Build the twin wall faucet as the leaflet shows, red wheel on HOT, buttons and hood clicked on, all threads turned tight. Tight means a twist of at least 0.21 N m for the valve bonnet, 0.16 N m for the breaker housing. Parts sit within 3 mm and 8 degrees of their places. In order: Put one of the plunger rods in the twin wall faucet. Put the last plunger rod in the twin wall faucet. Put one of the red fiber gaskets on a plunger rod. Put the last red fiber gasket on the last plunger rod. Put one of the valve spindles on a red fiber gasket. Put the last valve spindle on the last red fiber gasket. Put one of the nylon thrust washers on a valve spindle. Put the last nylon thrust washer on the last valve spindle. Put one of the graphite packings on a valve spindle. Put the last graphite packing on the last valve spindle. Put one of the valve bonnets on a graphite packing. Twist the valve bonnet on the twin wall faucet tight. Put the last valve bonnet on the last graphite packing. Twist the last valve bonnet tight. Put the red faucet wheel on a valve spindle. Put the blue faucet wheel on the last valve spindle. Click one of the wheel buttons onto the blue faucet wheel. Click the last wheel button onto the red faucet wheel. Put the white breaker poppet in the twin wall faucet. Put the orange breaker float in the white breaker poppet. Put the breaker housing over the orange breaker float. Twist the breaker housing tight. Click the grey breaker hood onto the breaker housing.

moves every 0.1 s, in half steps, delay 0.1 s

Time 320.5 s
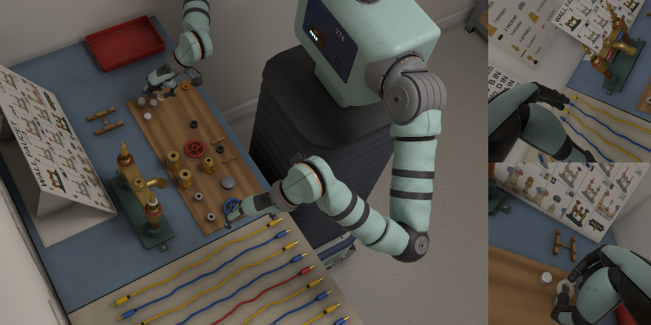C559 R477844500504600492400503491009t514523591i515553592m505537557e503797582 L534803393500600500598500518080t513510603i518411604m503410605e617799382

R480430432499490496500e457488437
R482430432499490496500m500500501e460482435
R482430432501490496500
R480430432501490496500
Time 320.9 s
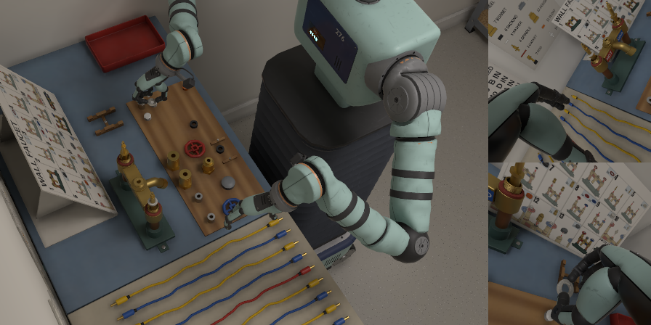C559 R472829484508599492402507483009t514523591i515553592m505537557e494795568 L534803393500600500598500518080t513510603i518411604m503410605e617799382

R480430432499490496500
R478432432499488496500
R479438428499488496500
R478452422499490496500
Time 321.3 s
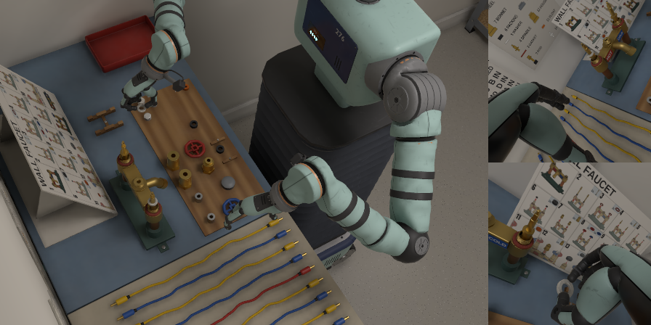C559 R468815468513599493404510475009t514523591i515553592m505537558e486788552 L534803393500600500598500518080t513510603i518411604m503410605e617799382

R475468415501490496500
R476484419500490498500
R479498428498492500500
R484504447496494499500
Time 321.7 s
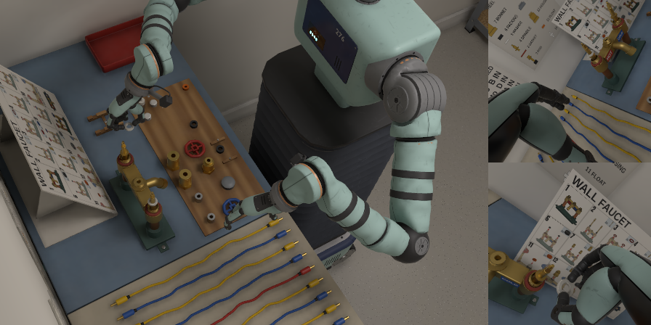C559 R463809450517599496406514468009t514523591i515553592m505537558e484782534 L534803393500600500598500518080t513510603i518411604m503410605e617799382

R489502468498496500500
R494500485
hold
hold
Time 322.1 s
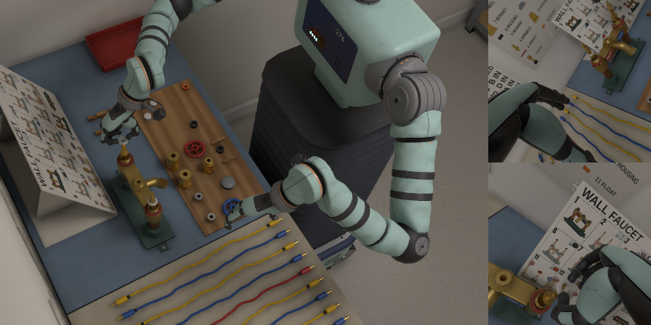C559 R461810442517598495407515465009t514523591i515553592m505537558e485781525 L534803393500600500598500518080t513510603i518411604m503410605e617799382

hold
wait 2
R499498504
hold
R501498504
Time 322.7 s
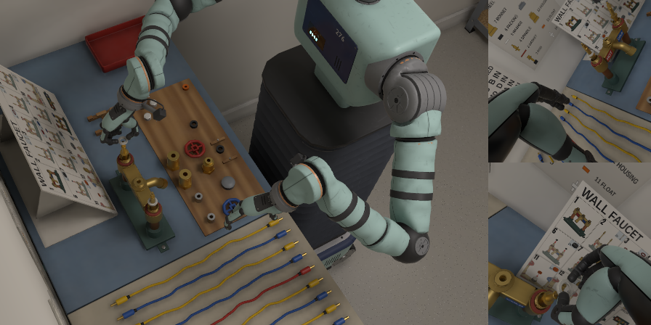C559 R460810443517598495407514465009t514523591i515553592m505537558e485781526 L534803393500600500598500518080t513510603i518411604m503410605e617799382

hold
hold
R502498502502500500500
R502498502504498501500
R501500504506498501500
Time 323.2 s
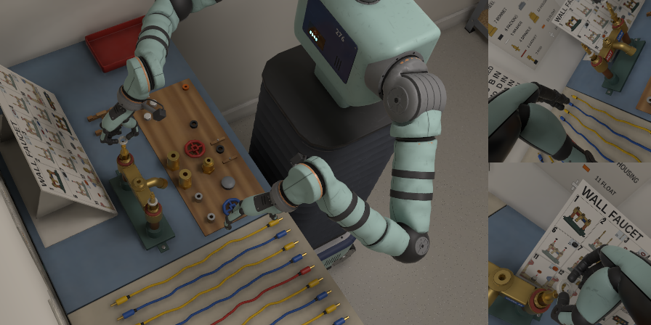C559 R460811443517598496407515465009t514523591i515553592m505537558e485781525 L534803393500600500598500518080t513510603i518411604m503410605e617799382

R501504506510498502500
R501512504
R502518502504500501500
R502524502
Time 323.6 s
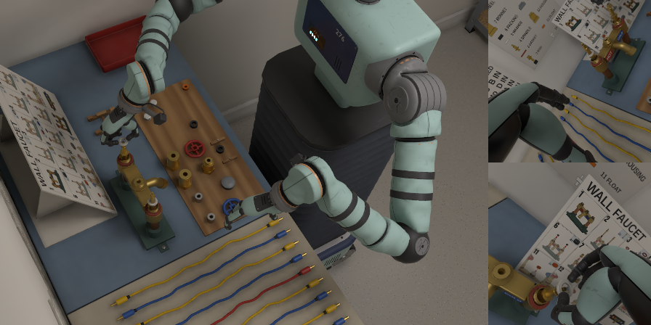C559 R460813443516599502408516465009t514523591i515553592m505537558e486780524 L534803393500600500598500518080t513510603i518411604m503410605e617799382

R502528502
R502528502
R502528502
R500524502
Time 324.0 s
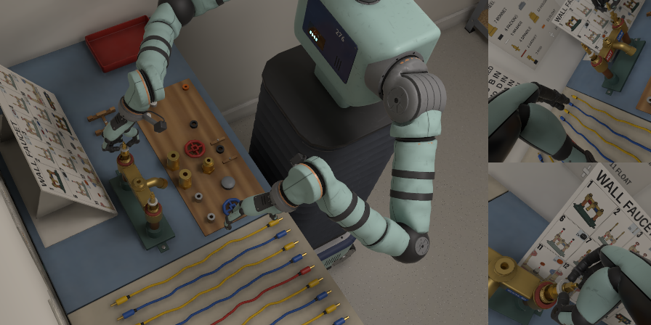C559 R460820443516599502408516465009t514523591i515553592m505537558e487783524 L534803393500600500598500518080t513510603i518411604m503410605e617799382

R500518502
R502508502
hold
R502498502
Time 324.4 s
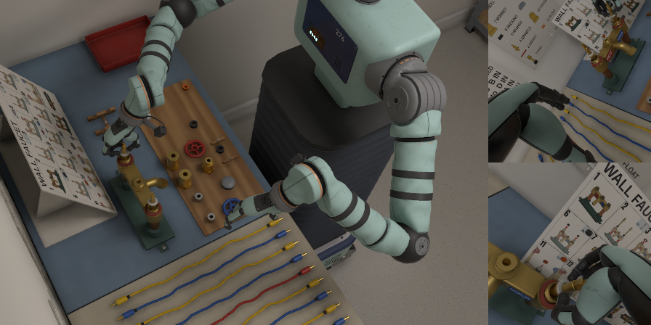C559 R460824443516599502408516465009t514523591i515553592m505537558e488785524 L534803393500600500598500518080t513510603i518411604m503410605e617799382

hold
Rt499500500
Rt499500500i500499500
Rt500499500i500501500
Ri500502500
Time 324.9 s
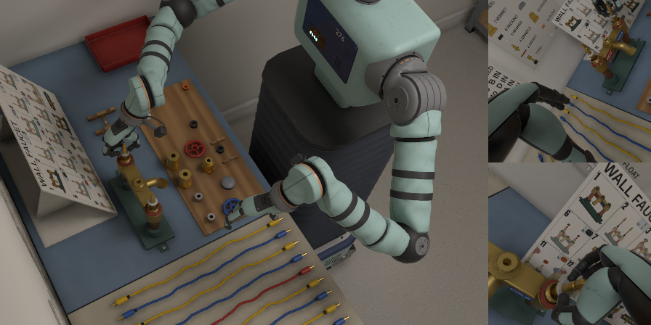C559 R460824443516599502408516465009t514523591i515553592m505537558e488785524 L534803393500600500598500518080t513510603i518411604m503410605e617799382

Rt500498500i499503500
Rt500497500i499505500
Rm500500502
Rm500500503
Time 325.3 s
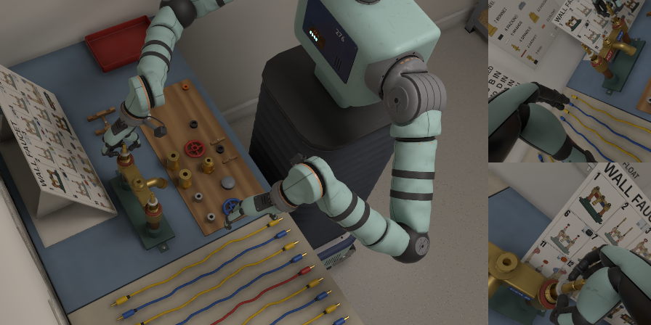C559 R460824443516599502408516465014t514520591i514557592m505537558e488785524 L534803393500600500598500518080t513510603i518411604m503410605e617799382

R502494502m500500504
R502486502
R502474502
R502454502
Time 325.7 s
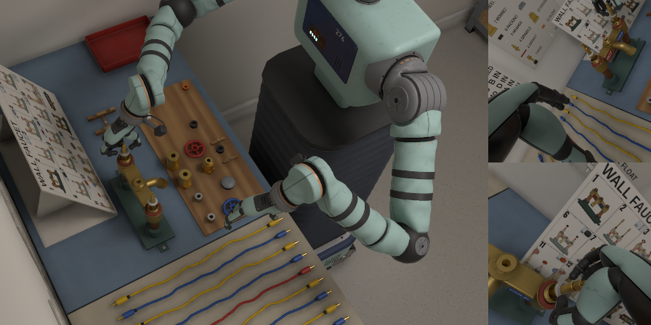C559 R460822443516599502408516465016t514520591i514559592m505537562e488785524 L534803393500600500598500518080t513510603i518411604m503410605e617799382

R501436504
R501428504
R502430502
R500446502
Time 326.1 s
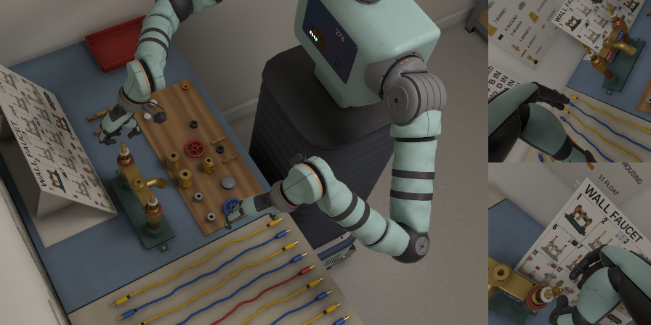C559 R460808443516599502408516465016t514520591i514559592m505537562e486780523 L534803393500600500598500518080t513510603i518411604m503410605e617799382

R500466502
R502482502
hold
hold
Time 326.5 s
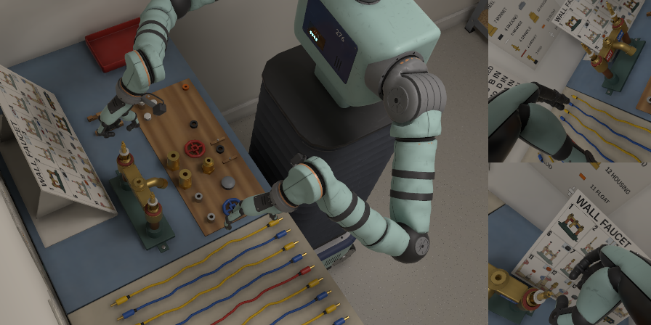C559 R460802443516599502408516465016t514520591i514559592m505537562e484775522 L534803393500600500598500518080t513510603i518411604m503410605e617799382

hold
Rt500500501i500501501m500500501
Rt501495507i500507508m499500510
Rt500485513i501518513m499511529
Rt502475511i504525510m499537539
Rt499477506i506520504m501549531
